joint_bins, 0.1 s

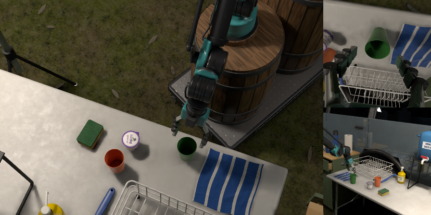R joints -31 12 131 -3 72 8, 708 240 136, 29 12 -95, -40 92 0, 91. Camera 1165 700 1891, -24 -32 -92, -76 65 -3

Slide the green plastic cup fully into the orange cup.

128 133 133 128 128 128 200
